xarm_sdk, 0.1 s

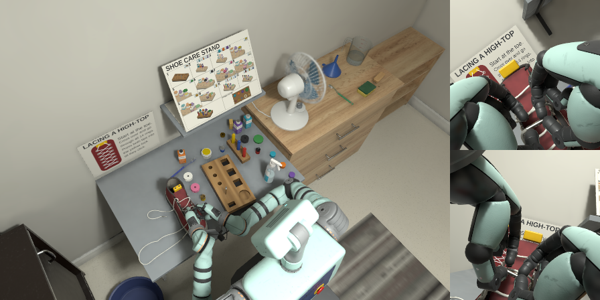R 496 70 123, 59 59 -55, 73 -10 68, 0, tips 14 32 90, 16 44 92, 5 37 55. L 494 87 125, 43 -24 -87, -89 0 -45, 6, tips 15 -26 90, 15 -53 92, 5 -37 62. Base. Camera -18 365 1505, 42 -36 -83, -62 -78 3
right.set_servo_cartesian([496.3, 70.2, 123.3, 128.8, -29.3, 113.5])
right.set_gripper_position(0)
right.move_thumb(14.5, 31.8, 90.3)
right.move_index(15.8, 43.6, 91.7)
right.move_middle(5.0, 37.3, 54.6)
left.set_servo_cartesian([494.5, 87.2, 124.6, -152.8, -12.3, -96.2])
left.set_gripper_position(65)
left.move_thumb(15.0, -25.9, 90.3)
left.move_index(15.1, -52.6, 92.1)
left.move_middle(5.3, -36.9, 62.1)
base.move(0.0, 0.0, 0.0)

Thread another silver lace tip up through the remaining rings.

right.set_servo_cartesian([496.3, 70.1, 123.6, 128.8, -29.3, 113.5])
right.move_thumb(14.9, 35.0, 88.8)
right.move_index(16.3, 39.5, 89.1)
right.move_middle(4.9, 37.3, 55.0)
left.set_servo_cartesian([494.5, 87.0, 124.7, -152.8, -12.4, -96.3])
left.set_gripper_position(51)
left.move_thumb(14.5, -28.0, 90.3)
left.move_index(15.1, -49.5, 91.6)
left.move_middle(5.2, -36.9, 62.2)
